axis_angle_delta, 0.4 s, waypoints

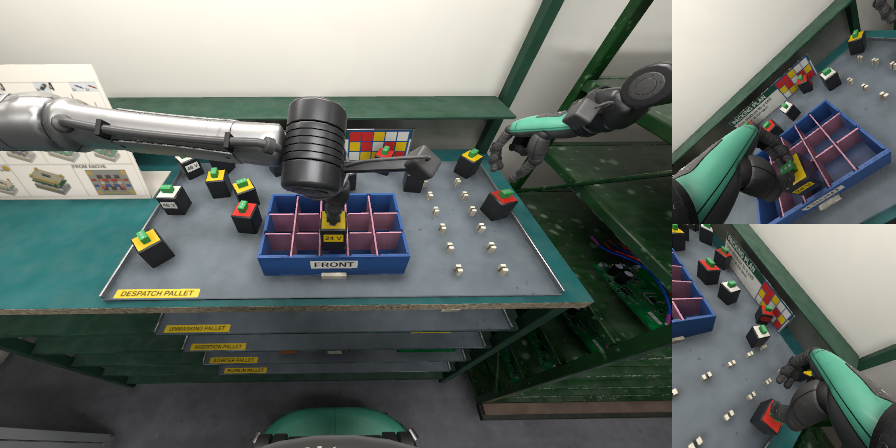R 547 -355 147, 0 0 -100, 91 41 0, 25, tips 15 27 124, 24 66 125, 6 67 125, -10 40 66, -22 39 59. L 421 -1 155, 4 1 -100, -100 2 -4, 9, tips 15 -35 124, 23 -59 125, 6 -59 125, -10 -43 56, -22 -42 51. Base. Head -1 43. Camera 124 -1 463, 66 -1 -75, -1 -100 0

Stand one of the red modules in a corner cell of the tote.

right position: 0.8 -4.1 -2.5; rotation: -0.07 0.02 -1.00 8.2; gripper: 2.5; thumb: 0.0 0.0 0.0; index: 0.0 0.0 0.0; middle: 0.0 0.0 0.0; ring: 0.0 0.0 0.0; little: 0.0 0.0 0.0
left position: 0.0 0.0 0.1; gripper: 0.0; thumb: 0.3 -2.0 -0.8; index: -0.2 1.0 -0.4; middle: -0.1 1.2 -0.6; ring: 0.0 0.0 0.0; little: 0.0 0.0 0.0
